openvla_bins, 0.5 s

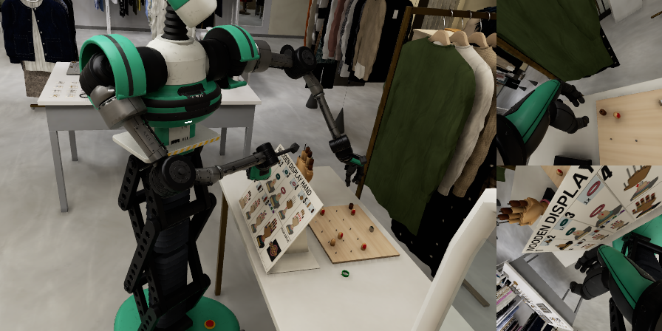R 30 -18 1446, -33 -38 87, 19 87 45, 28, tips 15 25 124, 21 69 125, 4 68 125, -12 69 122, -28 71 109. L 421 66 1627, -5 86 51, -80 27 -54, 28, tips 15 -25 125, 23 -68 126, 6 -68 126, -10 -41 66, -21 -39 60. Base. Camera 937, 10 -87 -48

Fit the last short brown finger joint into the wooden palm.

128 128 128 128 128 128 75 128 128 128 128 128 128 128 128 128 128 128 128 128 128 128 133 171 146 130 122 124 74 128 128 128 128 128 128 128 128 128 128 128 128 128 128 128 128 128 128
